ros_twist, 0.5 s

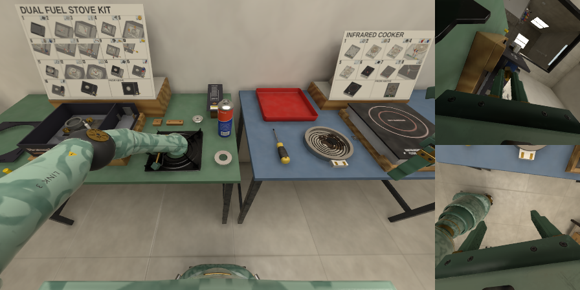R 333 -429 256, 0 0 -100, 34 -94 0, 92. L 541 369 81, -1 100 -3, -31 3 95, 15. Base. Head 0 50. Camera 153 0 545, 64 0 -76, 0 -100 0

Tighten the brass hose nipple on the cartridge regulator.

right_twist: {linear: {x: 0.000, y: 0.000, z: 0.000}, angular: {x: 0.00, y: 0.00, z: 0.00}}
right_gripper: {position: 0.092}
left_twist: {linear: {x: -0.001, y: 0.000, z: 0.000}, angular: {x: 0.01, y: -1.50, z: 0.04}}
left_gripper: {position: 0.015}
cmd_vel: {linear: {x: 0.000, y: 0.000}, angular: {z: 0.000}}
head: {pan: 0.00, tilt: 0.00}
